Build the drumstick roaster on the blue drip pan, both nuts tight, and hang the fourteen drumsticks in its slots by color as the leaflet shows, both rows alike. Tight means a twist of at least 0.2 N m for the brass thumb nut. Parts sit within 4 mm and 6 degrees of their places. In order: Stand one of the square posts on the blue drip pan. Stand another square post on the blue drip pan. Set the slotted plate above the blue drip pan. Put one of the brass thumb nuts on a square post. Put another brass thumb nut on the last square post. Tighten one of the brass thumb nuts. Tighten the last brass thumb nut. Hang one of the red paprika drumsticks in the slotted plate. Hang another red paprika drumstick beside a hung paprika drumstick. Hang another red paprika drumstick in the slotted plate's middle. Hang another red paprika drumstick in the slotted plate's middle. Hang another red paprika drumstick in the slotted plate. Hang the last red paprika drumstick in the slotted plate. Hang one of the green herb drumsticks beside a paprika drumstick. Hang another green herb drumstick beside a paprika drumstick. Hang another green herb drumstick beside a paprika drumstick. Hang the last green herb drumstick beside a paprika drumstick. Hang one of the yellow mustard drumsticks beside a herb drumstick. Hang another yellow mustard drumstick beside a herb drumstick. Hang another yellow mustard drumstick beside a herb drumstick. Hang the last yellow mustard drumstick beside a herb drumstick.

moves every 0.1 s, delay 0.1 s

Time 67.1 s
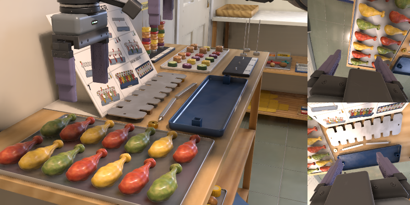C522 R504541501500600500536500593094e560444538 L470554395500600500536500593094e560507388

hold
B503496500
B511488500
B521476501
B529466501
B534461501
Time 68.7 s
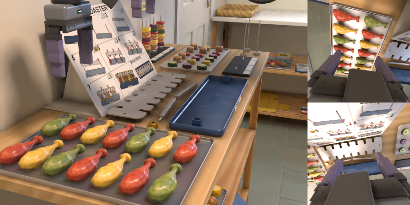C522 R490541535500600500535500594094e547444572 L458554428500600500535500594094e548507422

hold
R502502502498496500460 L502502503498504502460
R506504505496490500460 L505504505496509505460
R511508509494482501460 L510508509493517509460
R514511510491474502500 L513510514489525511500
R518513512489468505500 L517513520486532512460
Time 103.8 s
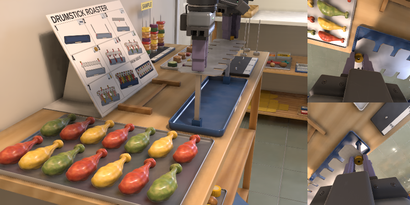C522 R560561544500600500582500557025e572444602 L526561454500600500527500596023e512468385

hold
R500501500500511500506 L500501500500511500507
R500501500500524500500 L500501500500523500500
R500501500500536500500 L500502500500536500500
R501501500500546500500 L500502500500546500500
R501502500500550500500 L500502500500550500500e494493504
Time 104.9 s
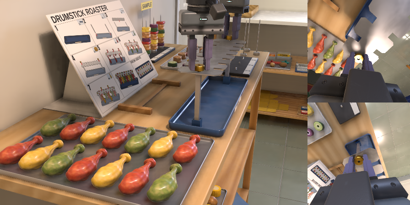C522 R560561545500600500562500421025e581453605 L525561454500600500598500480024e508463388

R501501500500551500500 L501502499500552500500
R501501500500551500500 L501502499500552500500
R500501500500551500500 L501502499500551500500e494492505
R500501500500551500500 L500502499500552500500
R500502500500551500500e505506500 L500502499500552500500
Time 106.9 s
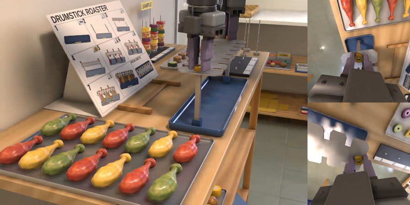C522 R560561545500600500503500600025e596469605 L526561454500600500438500578024e499448398

R500501500500540500500e503503499 L500501500500540500500
R500501500500529500500 L500501500500528500500
R500501500500515500500 L500501500500515500500
hold
hold
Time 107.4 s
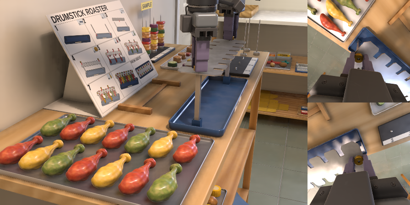C522 R560561545500600500555500583025e598470604 L526561454500600500489500599024e497446401

L500500500500500500500
hold
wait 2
R500501500500489500510 L500501500500488500511
R500502500500476500500 L500501500500475500500
R501502499500463500500 L500501500500463500500
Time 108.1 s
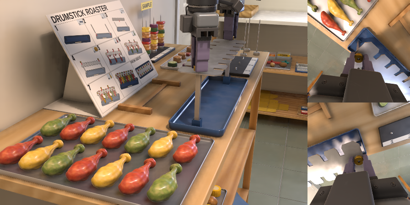C522 R560561545500600500534500594025e597470604 L526561454500600500464500593032e498447400

R501502499500453500500 L500501500500453500500
R500502500500448500500 L500500500500449500500
R500501500500448500500e492492502 L500500500500449500500
R500499500500448500500 L500500500500448500500
R500499500500449500500 L500500500500448500500e505508495
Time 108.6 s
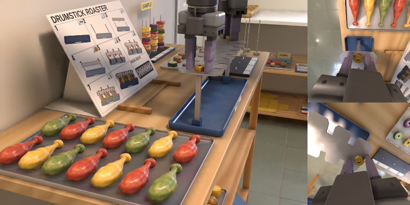C522 R560561545500600500440500580035e594466605 L525561454500600500402500521035e501453394

R500500499500449500500 L500500500499449500500
R499500500500449500500 L500500500500448500500
R500500500500449500500 L500500500500448501500
R500500499500449500500e492491501 L501501500499448500500
R500500500500449500500 L500500501500449500500
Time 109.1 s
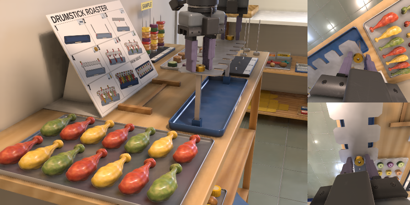C522 R560561544500600500400500494035e591463606 L526561454500600500430500429035e504457391

R499500501500449500500 L499500500500449500500
R501501500500449500500 L500500499500448500500e504506496
R500500500500449500500 L500500500500448500500
R500499500500449500500e491490500 L500500500500449500500
R500500500500449500500 L501500500499448500500
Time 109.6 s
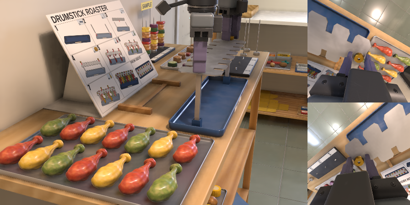C522 R560561545500600500442500419035e587459606 L526561453500600500512500401035e507461388

R500500500500450500500 L500500501499448500500
R500500500500449500500 L500500500500449500500
R500500500500449500500 L500500499500449501500
R500500500500449500500 L500500500500448500500e504505498
R501500500500449500500e490489499 L500500501500448500500
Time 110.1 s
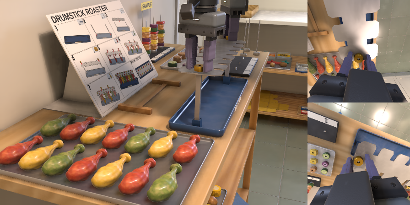C522 R560561545500600500536500407035e583455606 L526561454500600500590500457035e510465386

R499500499500449500500 L499500500500448500500
R500500500500449500500 L500500500500449500500
R501500500500449499500 L500500500500449500500
R500500500500449499500 L501500500500448500500
R499500500500450500500 L500500499500448500500e504505499
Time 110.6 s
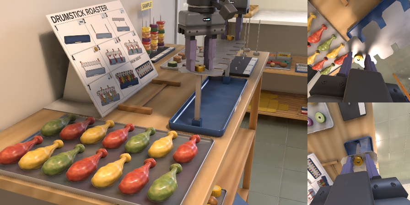C522 R560561544500600500599500489035e577450604 L526561454500600500579500561035e514469384

R500500501500449500500 L500500500500448500500
R500500500500451500500e488488496 L500500501500450500500
R500500500500460500500 L500500500500459500500
R500500500500472500500 L500500500500471500500
R500500500500485499500 L500500500500485500500
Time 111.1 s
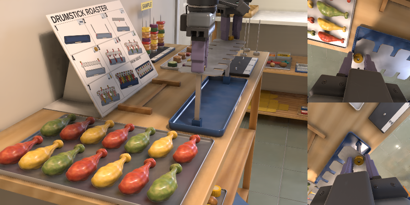C522 R560561544500600500583500556035e572445602 L526561454500600500519500598035e516472384

hold
hold
hold
R500500500500511500486 L500500500500511500486
R500500500500524501500 L500500500500524500500
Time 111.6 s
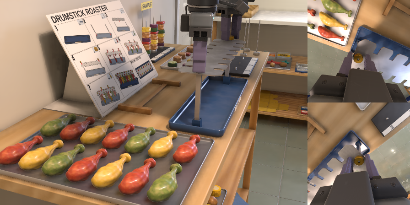C522 R560561544500600500587500549035e572445602 L525561454500600500527500596035e516472384

R500500500500536501500 L500500500500537500500e494493502
R501500500500546500500 L501500500500547500500
R500500500500550500500 L500500500500550500500
R500500501500550500500 L500501500500551500500
R500500501500550500500 L500501500500551500500
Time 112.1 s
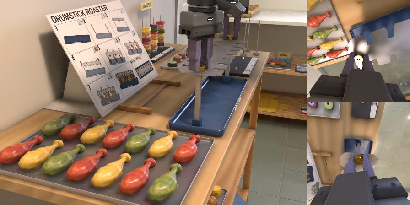C522 R560561544500600500593500463024e578450604 L526561454500600500593500538025e513469385

R501500501500551500500e509507503 L500500500500551500500e494493504
R501501500500551500500 L500500500500552500500
R500501500500550500500 L500501500500552500500
R500500500500551500500 L500500500500551500500
R501500500500551500500 L500500500500551500500e493492505
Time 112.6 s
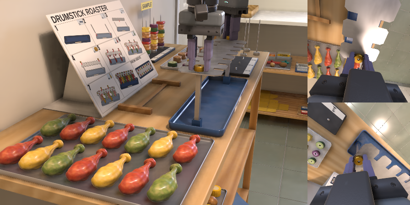C522 R560561545500600500530500405024e584455606 L526561454500600500587500451025e510465386

R501501500500551500500 L500500500500552501500
R500501500500550500500e504506499 L500500500500551501500
R500501500501550500500 L500501500500551500500
R500500499500551500500 L500501500500552500500
R501500500500551500500 L500500500500552500500e494491504
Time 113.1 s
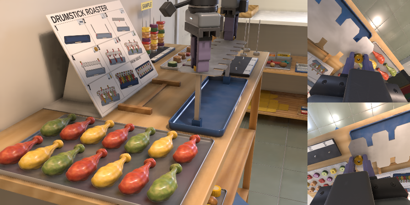C522 R560561545499600500430499429024e588459606 L526561454500600500496500400025e507462388

R501500500500551500500 L500500500500551500500
R500501500500551499500 L500501500500551500500
R500501500500550499500 L500501500500551500500
R500500500500550500500e503506499 L500500500500552500500e494491506
R501500500500551500500 L500500500500552500500
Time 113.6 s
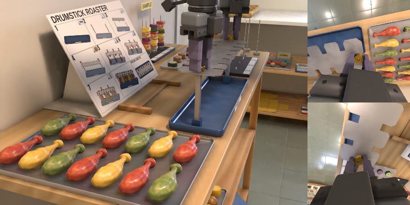C522 R560561545500600500402500519024e592463606 L526561454500600500414500449025e504457391

R500500500500551500500 L500500500500551500500
R500500499500550500500 L500500500500551500500
R500500499500550499500 L500500500500552500500e494490508
R500501500500551499500 L500501500500552500500
R500501500500551500500e503505498 L500501500500551500500
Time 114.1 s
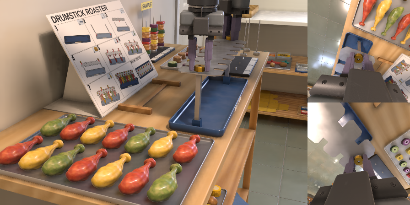C522 R560561544500600500461500592024e595467605 L526561454500600500411500545025e501452395

R500500500500551500500 L500500500500551500500
R500500500500551500500 L500500500500552500500
R500500500500549500500 L500500500500550500500e494488511
R500500500500540500500 L500500500500540500500
R500500500500529500500 L500501500500529499500
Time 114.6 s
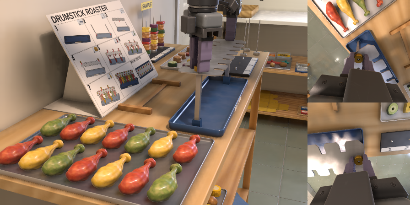C522 R560561544500600500540500591024e598470604 L526561454500600500472500596025e498447400

R500500500500515500500 L500500500500516500500
hold
hold
hold
R500500500500489499511 L500500500500489500510
R500500500500477500500 L500500500500476500500
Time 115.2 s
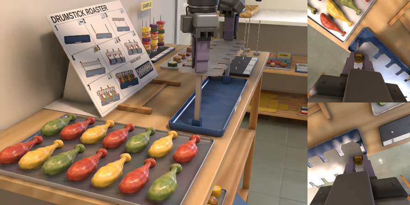C522 R560561544500600500546500589024e598471604 L526561454500600500479500598025e498447400

R500500500500465500500e495494502 L500500500500463500500
R500500500500454500500 L500500500500453500500
R500500500500450500500 L500501500500449500500
R501500500500450500500 L500501500500448500500
R500500500500450500500e492492502 L500500500500448500500
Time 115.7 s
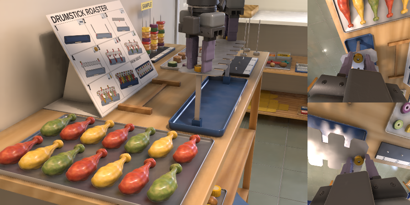C522 R560561544500600500474500597034e596468605 L526561454500600500417500555035e501452395

R499500500500450500500 L500500500500448500500
R500500500500450500500 L500500500500448500500e505508495
R501500500500450500500 L500500500500449500500
R500500500500449500500 L500500501500448500500
R500500500500450500500 L500500500500448500500
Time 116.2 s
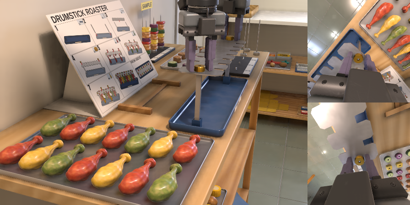C522 R560561544500600500405500533034e592464606 L526561454500600500409500459035e504457391

R500500501500450500500e492491501 L500500500500449500500
R500500500500450500500 L500500500500448500500
R499500500500450500500 L499500500499448500500e504506498
R500500500500449500500 L500500499499448500500
R500500500500450500500 L500500501500448501500
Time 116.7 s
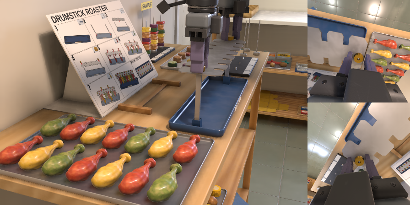C522 R560562544500600500420500440034e588460606 L525561454500600500485500401035e507461389

R501500499500450500500 L501501500500449500500
R500500500500450500500 L501500500500449500500e504506497
R499499501500450500500e491490500 L500500500500448500500
R500500500500450500500 L499500501500448500500
R500500500500449500500 L500500500500448500500
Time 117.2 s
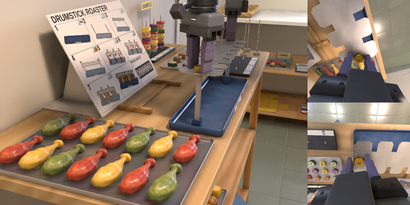C522 R560561545500600500514500401034e584456606 L526561454500600500582500443035e510465386

R501500500500450500500 L500500500500449500500
R500500500500450500500 L500500500500449500500e503504499
R500500500500450499500e489490498 L500500500500448500500
R500499500500450500500 L500500500500448500500
R500500500500449500500 L500500500500448500500
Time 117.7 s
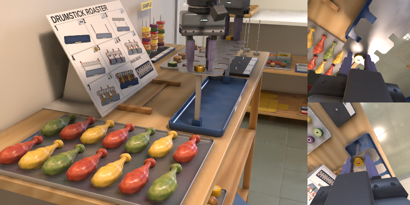C522 R560561545500600500590500457034e579451605 L525561454500600500592500538035e513468385

R500500500500450499500 L501500500500449500500
R499500500500450499500e488489496 L500500500500448500500
R500500500499452500500 L500500500500450500500
R500500500500461500500 L500500500500460499500
R501500500500472500500 L500500500500471499500
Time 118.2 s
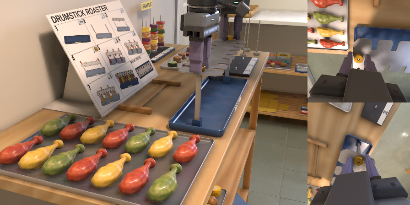C522 R560561545500600500590500544034e574446603 L526561454500600500525500597035e516472384

R500500500500485500500 L499500499500484500500
hold
hold
hold
R500500500500511500486 L501500500500512500486e496497502
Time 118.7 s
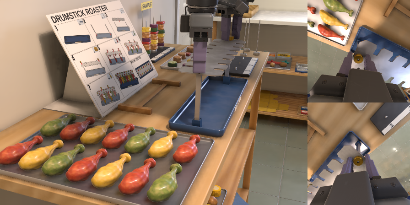C522 R560561545500600500583500555034e573446602 L525561454500600500511500599035e517472383

R500500500500524500500 L501500500500524500500
R500500500500536500500 L500500501500536500500
R500500499500546500500e508508503 L500500500500547500500
R500500499500550500500 L499500500500551500500
R500500500500550500500 L500500500500551500500
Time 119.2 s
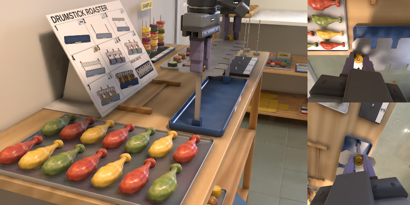C522 R560561544500600500599500486025e577450604 L526561454500600500575500566025e514470384

R500500500500550500500 L500500501500551500500e493492503
R500500500500551500500 L500500500500552500500
R500500500500551500500e508507502 L500500500500552500500
R500500500500551500500 L500500500500552500500
R500500500500551500500 L500500500500551500500
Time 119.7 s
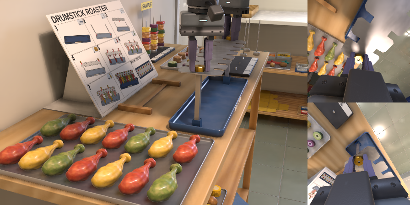C522 R560561544500600500552500415025e583455606 L526561454500600500598500482024e511466386

R500500500501551500500 L500500500500551500500
R500500500501550500500 L500500500500551500500e493492504
R500500500500550500500e506506500 L500500500500552500500
R500500500500551500500 L500500500500552500500
R500500500500551500500 L500500500500551500500
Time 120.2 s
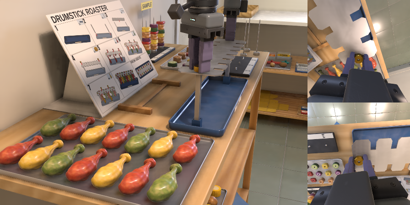C522 R560561544500600500449500414025e587459606 L526561454500600500529500404024e508462388

R500500500500550500500 L500500500500551500500
R500500500500550500500e504506499 L500500500500551500500
R500500500500551500500 L500500500501552500500e494491505
R500500500500551500500 L500500500501552500500
R500500500500551500500 L500500500500551500500
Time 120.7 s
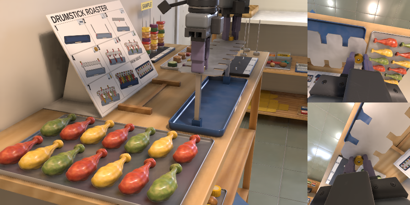C522 R560561544499600500400499495025e591463606 L526561454500600500435500424024e505458390

R500500501500551499500 L500500500500551500500
R500500501500551499500 L500500500500552500500
R501500500500550500500e504504499 L500500500500552500500e493490508
R501500500500551500500 L500500500500551500500
R500500500500551500500 L500500500500551500500
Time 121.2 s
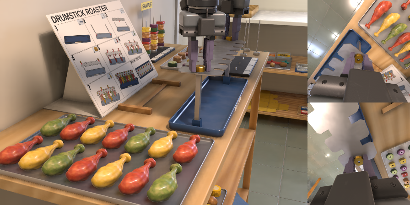C522 R560562545500600500433500574025e594467605 L526561454500600500400500503024e502454394

R500500500500550500500 L500500500500551500500
R500500500500551500500 L500500500500552500500
R500500500500551500500e504504499 L500500500500552500500e494488510
R501500500500549500500 L500500500500549500500
R501500500500540500500 L500500500500540500500
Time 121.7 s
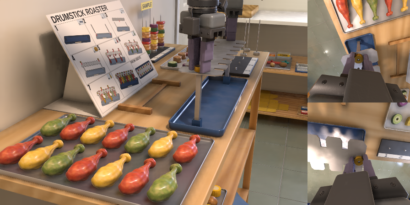C522 R560562545500600500533500595025e597470604 L526562454500600500456500590024e499448399

R501500500500528500500 L500500500500529500500
R500500500500515500500 L500500500500516500500
hold
hold
R500500500500489500510 L500500500500489500511
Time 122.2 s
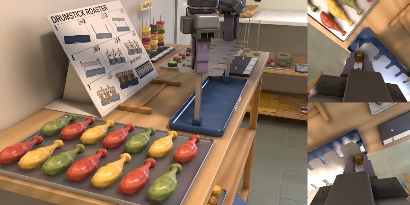C522 R560562545500600500557500582025e598471604 L526562454500600500482500598024e498447400

R500500500500476500500 L500500500500476500500
R500500500500464500500 L500500500500463500500
R500500500500454500500e492493501 L500500500500454500500
R500500500500450500500 L500500500500450500500
R500500500500449500500 L500500500500449500500
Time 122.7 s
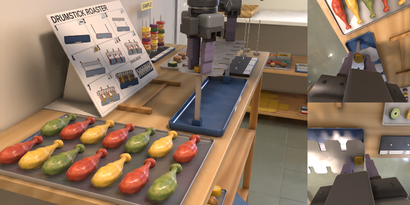C522 R560562545500600500497500600035e596468605 L526562454500600500428500569035e500451396

R501500500500449500500 L500500500500449500500e504507495
R500500500500449500500 L500500500500449500500
R500500500500449500500e492492501 L500500501500449500500
R500500500500449500500 L500500500500449500500
R499500501500449500500 L500500500500449500500
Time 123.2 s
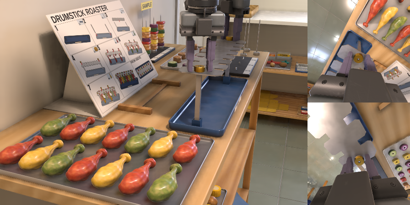C522 R560562545500600500410500544035e593465606 L526561454500600500405500468035e503456392

R500500500500449500500 L500500500500449500500
R500500500500449500500 L500500500500449500500
R500500500500449500500e492492500 L500500500500449500500e504506497
R500500500500449500500 L500500500499449500500
R500499500500449500500 L499500500500449500500
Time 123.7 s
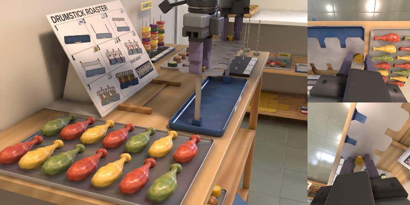C522 R560562545500600500409500458035e589461606 L526561454500600500466500406035e506460389

R500500500500449500500 L500501500500449500500
R500500499500449500500e491491500 L501500500500449500500
R500500500500449500500 L500500501500450500500
R500500500500449500500 L500500500499449500500e503505498
R500500500500449500500 L500500500499449500500
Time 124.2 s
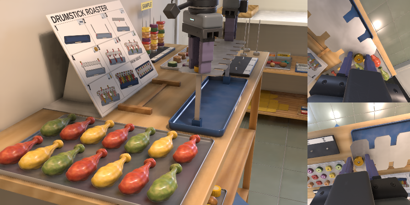C522 R560562544500600500486500401035e585457606 L526561454500600500559500420035e509464387

R500499500499449500500 L500500500500449500500
R500500500500449500500 L500500500500449500500
R500500500500449500500e489490498 L501500500500449500500
R500500500500450500500 L500500500500449500500e504505498
R500500500500449500500 L500500500500449500500
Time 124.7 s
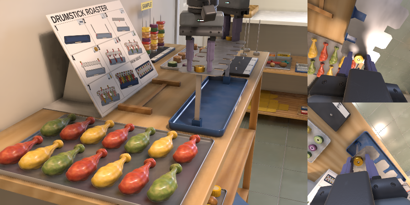C522 R560562545500600500575500433035e580452605 L526561454500600500600500506035e512468385

R500500500500449500500 L500500500500449500500
R500500500500449500500 L500500500500449500500
R500499500500449499500 L500500500500449500500e504505499
R500500500500451499500 L500500500500451500500
R499500500500460500500 L500500500500460500500
